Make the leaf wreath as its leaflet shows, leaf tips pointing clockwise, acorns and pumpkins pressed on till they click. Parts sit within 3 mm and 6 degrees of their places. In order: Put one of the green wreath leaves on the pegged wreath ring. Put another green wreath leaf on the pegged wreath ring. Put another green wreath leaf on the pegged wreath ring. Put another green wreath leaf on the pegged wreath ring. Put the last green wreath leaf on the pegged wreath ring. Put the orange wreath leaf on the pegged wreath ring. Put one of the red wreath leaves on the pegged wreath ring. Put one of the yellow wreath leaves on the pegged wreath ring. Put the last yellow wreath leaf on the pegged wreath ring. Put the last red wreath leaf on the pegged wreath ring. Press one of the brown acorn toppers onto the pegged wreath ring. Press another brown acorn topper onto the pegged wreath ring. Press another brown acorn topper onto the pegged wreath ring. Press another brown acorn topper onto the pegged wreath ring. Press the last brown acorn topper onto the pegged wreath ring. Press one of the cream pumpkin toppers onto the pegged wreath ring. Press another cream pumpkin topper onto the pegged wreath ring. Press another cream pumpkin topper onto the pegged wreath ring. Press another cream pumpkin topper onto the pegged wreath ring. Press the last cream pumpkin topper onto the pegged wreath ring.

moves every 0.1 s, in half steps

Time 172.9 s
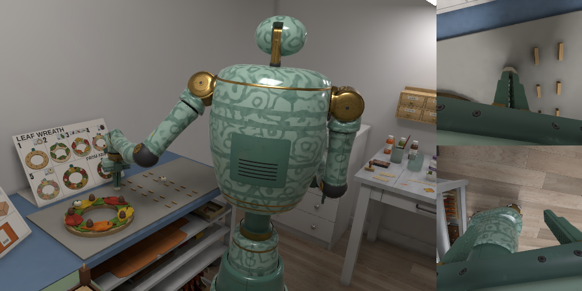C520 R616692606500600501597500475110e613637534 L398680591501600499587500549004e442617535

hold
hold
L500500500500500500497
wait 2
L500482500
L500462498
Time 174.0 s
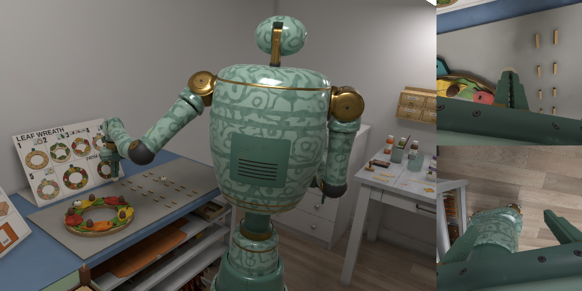C520 R616692606500600501597500475110e613637534 L398664584500600500587500549004e440612527

L502476406e530486433
L500494402e539492437
L502510404e545498447
L502520414e545504459
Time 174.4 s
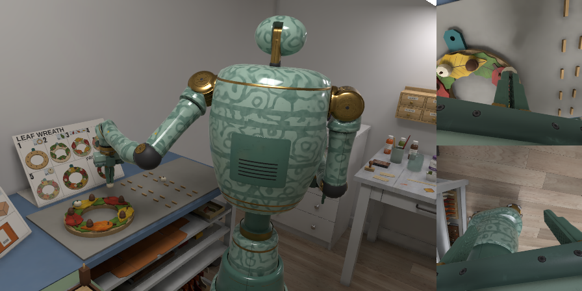C520 R616692606500600501597500475110e613637534 L399664564501600500587499549004e448610514

L499530442
L500532473
L500522492
hold
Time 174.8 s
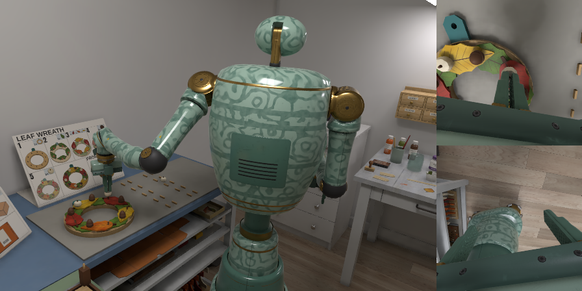C520 R616692606500600501597500475110e613637534 L399669559501600499587500549004e453612512

hold
hold
L500502498
L500504498
L500506500
